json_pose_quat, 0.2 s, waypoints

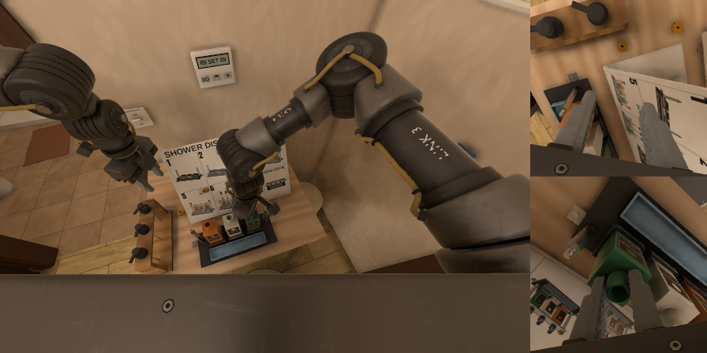R 357 47 934, 0 0 -100, -94 35 0, 21. L 400 316 1062, 0 0 -100, 98 -20 0, 43. Base. Head 0 56. Camera 121 0 1496, 56 0 -83, 0 -100 0
{"right": {"position": [0.357, 0.047, 0.934], "rotation": [0.001, -0.569, 0.822, -0.002], "gripper": 0.021}, "left": {"position": [0.400, 0.316, 1.062], "rotation": [0.001, -0.774, -0.633, -0.001], "gripper": 0.043}, "base": [0.000, 0.000, 0.000], "head": [-0.002, 0.980]}

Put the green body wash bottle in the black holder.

{"right": {"position": [0.357, 0.047, 0.932], "gripper": 0.034}}
